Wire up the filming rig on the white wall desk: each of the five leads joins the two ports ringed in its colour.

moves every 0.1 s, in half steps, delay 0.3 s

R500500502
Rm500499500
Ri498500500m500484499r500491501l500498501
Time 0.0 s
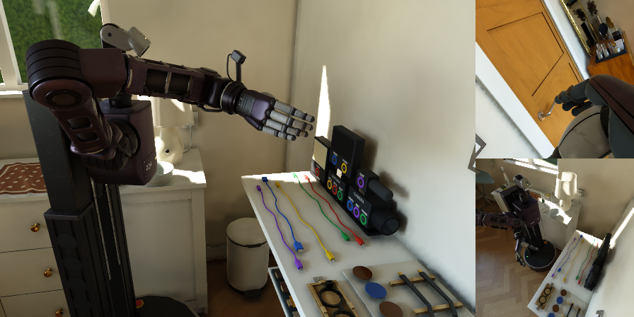C523 R528540399594531513515495401081t513490603i518589604m503590605r489590602l476588586e429520381

Ri496500500m500463488r500464495l502480506
Ri496500500m501453468r502447473l505455497
Ri497500500m502465463r502458456l506449473
Rm501485474r502481463l503469461
Rl501490471
Rm500499495l500500487
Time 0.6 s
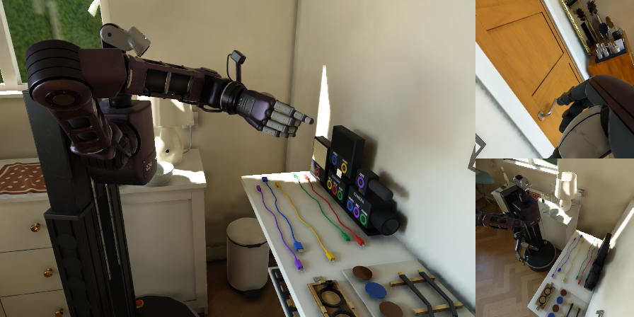C523 R528540399594531513515496401064t513490603i514589604m504544584r490542586l480553589e429520380

Rt500501500i500499500m500500496r500500496l501500495
R492514499t500508501i500491500
R479536490t500512496i500486493
R478542488t500514490i500485487
R485528491t500512487i500489488
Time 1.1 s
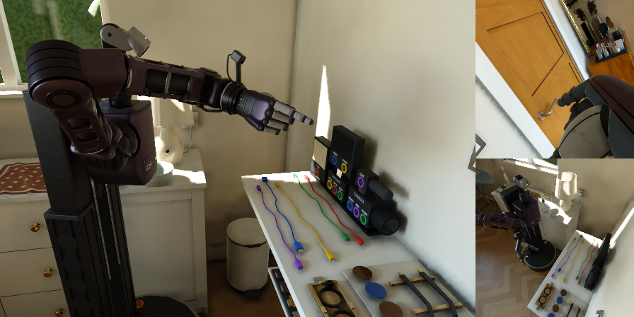C523 R528540399594531513515496401059t513491603i513587604m505536563r491533557l482532551e429520380

Rt500511490i500490494
Rt501511495i501490498
Rt501510498i502488500
R500500502t501509500i500499500
Rt500508498i501494497m500500498r500501499l500501499
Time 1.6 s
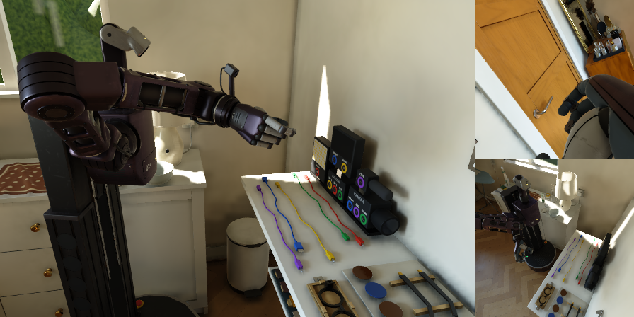C523 R525546397594531513515496401025t513513591i513563592m505537563r491533556l482532550e428524377

R500496502t500503500i500496500m501500500r500501500l500501500
R499484504t500503499i501491498m500500499r500500499l500500499e498488498
R499468504t501512495i503483492m500500498r500500498l500500498e498470498
R500450502t501501501i500501501m500500501r500500501l500500501e498454500
R500440502t501506498i500497499m501500500r500500499l501500500e496448501
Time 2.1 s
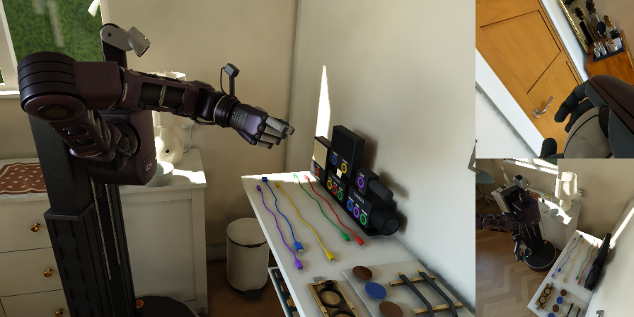C523 R525545397594531513515496401010t514523590i515554591m505536562r492534555l482533550e428523377

R500440502t500495503i498509505m500500502r500500501l500500501e496450501
R499448504i498506502e498454498
R500452502i498506502e498454498
R500452502e500454498
R500456502t500499500e500454498
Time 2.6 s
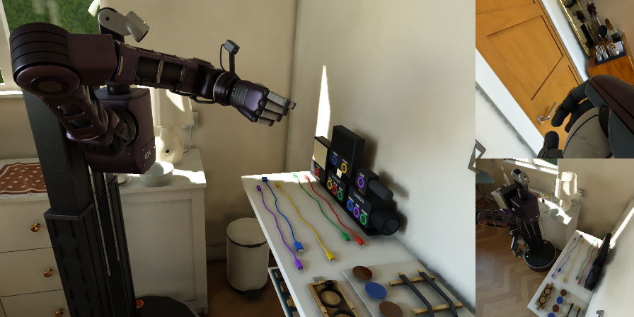C523 R525534397594531513515496401003t515528590i516551590m505536562r492534555l482533549e427514377

R499470504e505464495
Re503482496
hold
hold
hold
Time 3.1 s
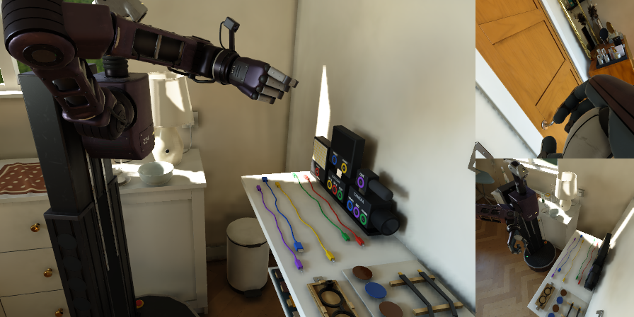C523 R525525397594531513515496401009t515524591i515555591m505536563r492534555l482533550e428502377

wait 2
R500500502
R500500500502500498500
R498500498506500499500
R497500495513502498500
R495500493517502497500
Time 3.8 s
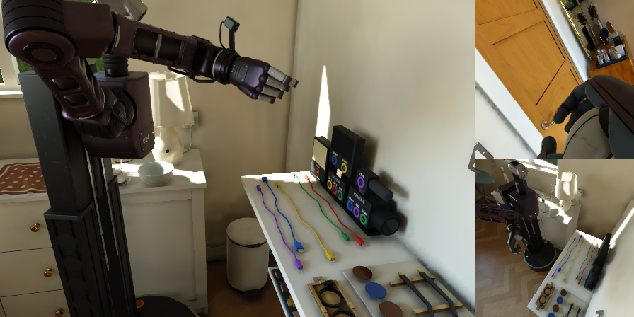C523 R525525397594531513515496401009t515524591i515555591m505536563r492534555l482533550e428503377

R496502489521502496500
R494502487527502495500
R493504484532502493500
R491504482536502494500
R491506480540502493500e486552465
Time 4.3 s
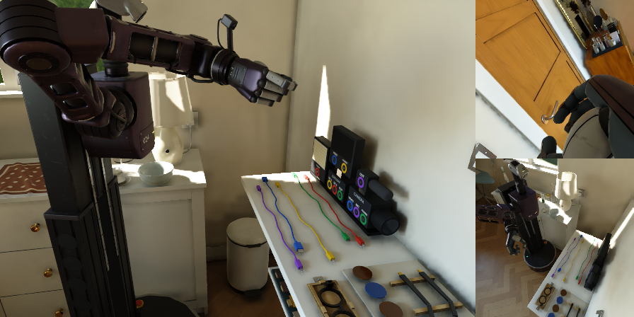C523 R524525395595527516514507401009t515524591i515555591m505536563r492534555l482533550e426505374

R491506480546502492500e484560463
R489508480550502491500
R489508480555502489500
R489508482559500488500
R489508482563500487500
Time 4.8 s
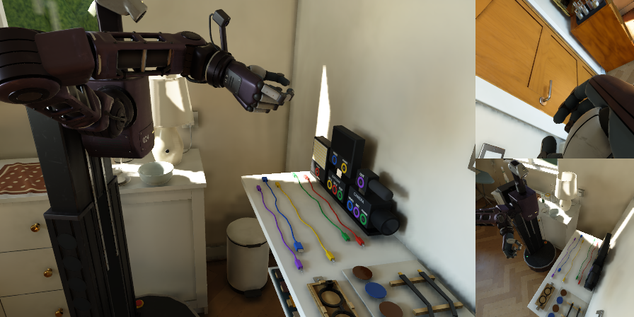C523 R522526390597515521514537408009t515524591i515555591m505536563r492534555l482533550e423515368

R489510482568498485500
R489512484571498486500
R489512484576496485500
R488510486580494484500
R488510486584494482500
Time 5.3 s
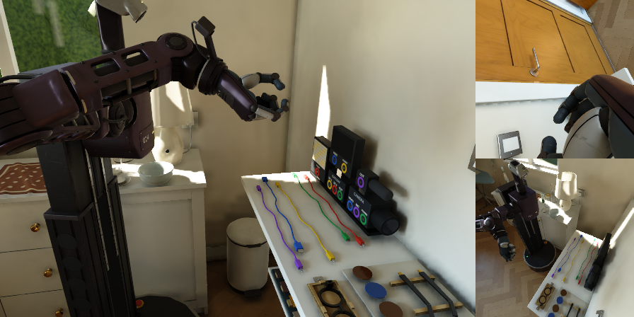C523 R519528384597491523521579442009t515524591i515555591m505536563r492534555l482533550e419536360

R488510490586492483500e506624503
R490510490591488481500
R490510490593486480500
R490508490597484478500
R488508490599480477500e530628548
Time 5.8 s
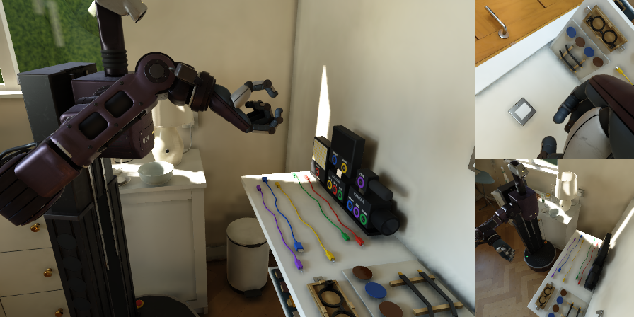C523 R516530381593465514535594505009t515524591i515555591m505536563r492534555l482533550e419564359

R487508492599478477500e538628559
R488508490602474475500e546624573
R486510487604472473500e552616584
R483510481601474471500e557608595
R477512472594482472500e563598606
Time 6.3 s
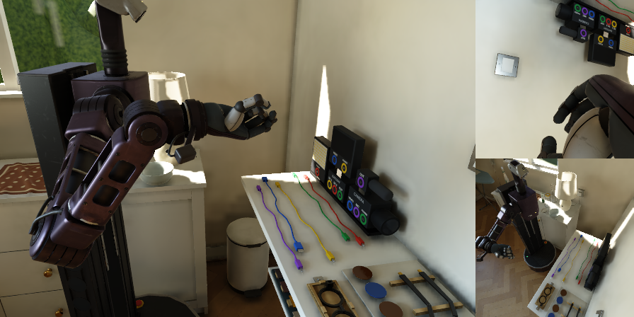C523 R513531377585448493542559569009t515524591i515555591m505536563r492534555l482533550e424587367

R469516458584494474500e569582616
R457526444575510477500e577568627
R444546425570528484500e582550634
R429570406572548494500e591530640
R411592391577564501500e605502640
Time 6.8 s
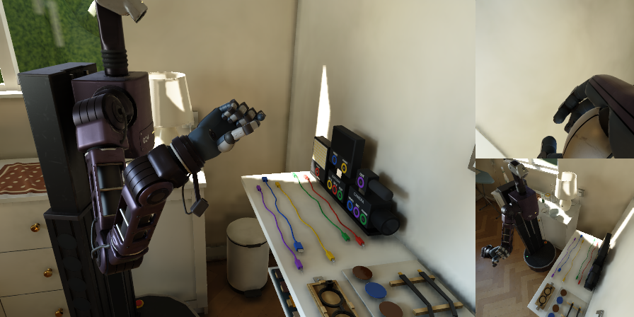C523 R508534369575446463535485593009t515524591i515555591m505536563r492534555l482533550e438611389

R399602391575576501500e621468631
R396594409563578497500e631434610
R408572435545574496500e630406583
R424552456533566498500e619386561
R444544474528558501500e606372547
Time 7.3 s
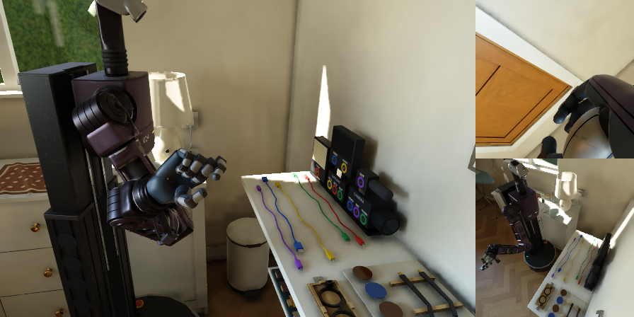C523 R485555343539482410566437541009t515524591i515555591m505536563r492534555l482533550e466612425

R461544489527550507500e592360542
R479548504529542511500e578354542
R491544519528538513500e561346543
R496536526526538517500e545344542
R489524529520542524500e529346533
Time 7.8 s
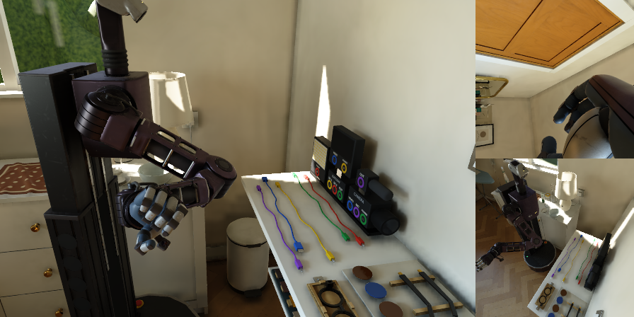C523 R472568336496505400574434494009t515524591i515555591m505536563r492534555l482533550e489584437

R477514528517548529500e515352529
R464512530518552534500e502366523
R454514533526554535500e493374517
R449522538535552532500e486392512
R443534545544554526500e482404509
